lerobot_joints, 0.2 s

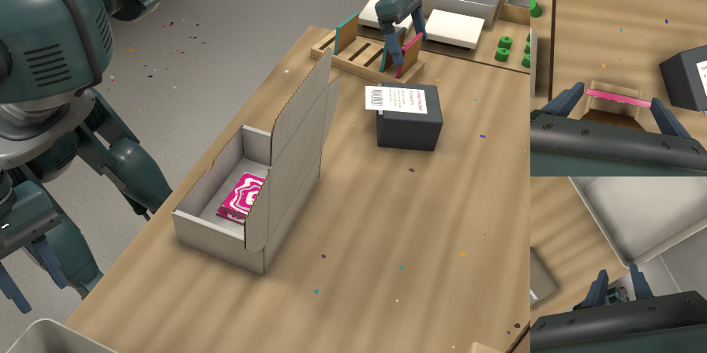R joints 114 81 -95 128 -92 94 -119, 381 -343 142, 29 -8 -95, -26 -97 0, 36. L joints 96 71 -95 75 93 -63 -3, 568 505 82, 46 -5 -88, -11 -99 -1, 109. Torso joints 294. Base. Camera 777 -486 660, -35 61 -71, 87 50 0
{"right_j1.pos": 113.7, "right_j2.pos": 81.3, "right_j3.pos": -95.3, "right_j4.pos": 128.4, "right_j5.pos": -91.5, "right_j6.pos": 93.7, "right_j7.pos": -118.9, "right_grip.pos": 33, "left_j1.pos": 95.9, "left_j2.pos": 70.7, "left_j3.pos": -94.9, "left_j4.pos": 74.6, "left_j5.pos": 92.7, "left_j6.pos": -63.4, "left_j7.pos": -2.9, "left_grip.pos": 99, "t1.pos": 293.8, "forward.pos": 0.0, "left.pos": 0.0, "turn_left.pos": 0.0}

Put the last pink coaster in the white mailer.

{"right_j1.pos": 113.7, "right_j2.pos": 81.3, "right_j3.pos": -95.3, "right_j4.pos": 128.4, "right_j5.pos": -91.5, "right_j6.pos": 93.7, "right_j7.pos": -118.9, "right_grip.pos": 33, "left_j1.pos": 95.9, "left_j2.pos": 70.6, "left_j3.pos": -94.9, "left_j4.pos": 74.4, "left_j5.pos": 92.7, "left_j6.pos": -63.4, "left_j7.pos": -3.0, "left_grip.pos": 64, "t1.pos": 293.8, "forward.pos": 0.0, "left.pos": -0.1, "turn_left.pos": 0.0}
